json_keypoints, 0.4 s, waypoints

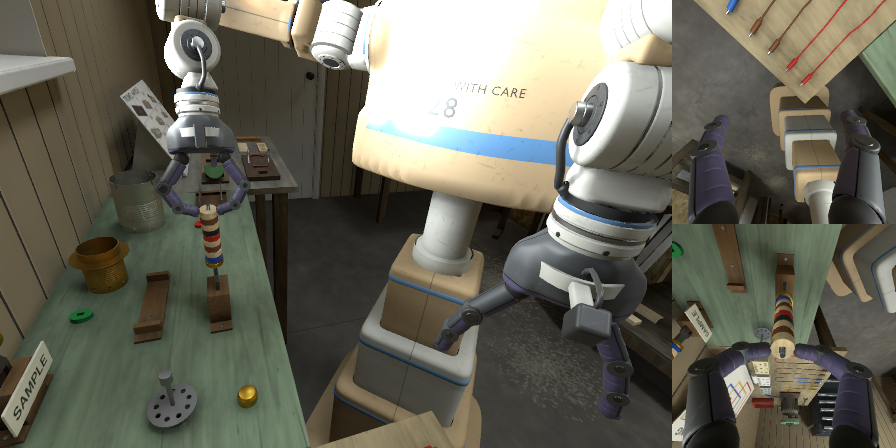R 345 -326 204, 23 24 -94, -71 70 0, 23, tips 0 -22 129, 0 18 130. L 392 117 190, 0 0 -100, 0 -100 0, 126, tips 0 75 146, 0 -74 147. Base. Camera 674 32 454, -80 -35 -48, -44 89 8
{"right": {"points": [316.5, -355.3, 317.2, 359.8, -341.4, 204.1, 329.4, -311.5, 204.1], "thumb": [0.0, -21.6, 129.4], "index": [0.0, 17.6, 130.3]}, "left": {"points": [392.2, 117.0, 309.5, 392.0, 44.1, 189.4, 392.0, 190.2, 189.6], "thumb": [0.0, 74.6, 146.0], "index": [0.0, -74.1, 146.5]}, "base": [0.0, 0.0, 0.000]}

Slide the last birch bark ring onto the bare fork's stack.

{"right": {"points": [324.7, -349.7, 339.2, 374.8, -339.9, 225.5, 322.0, -298.5, 225.6], "thumb": [0.0, -31.9, 130.6], "index": [0.0, 30.7, 130.3]}, "left": {"points": [392.1, 117.0, 309.6, 392.0, 44.2, 189.4, 392.1, 190.3, 189.8]}}
